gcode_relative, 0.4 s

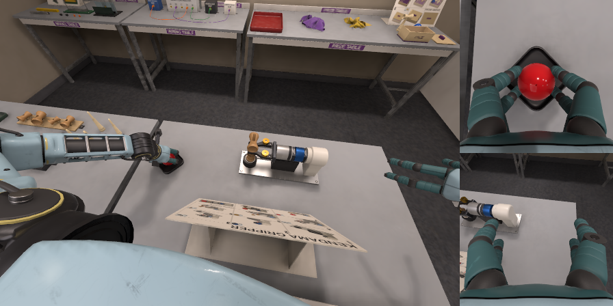R 493 -331 1108, 72 26 -64, 34 -94 0, 112, tips 19 -66 131, 19 66 131, -19 66 131, -19 -66 131. L 422 427 861, 40 14 -91, 32 -95 0, 41, tips 19 28 130, 19 -29 131, -19 -30 131, -19 30 131. Base. Camera 121 26 1481, 55 21 -81, 36 -93 0

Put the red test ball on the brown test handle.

T1 G91 G1 X0.0 Y0.0 Z0.3
T2 G91 G1 X-0.2 Y0.5 Z35.0 A0.0 B0.0 C0.0 S26.8
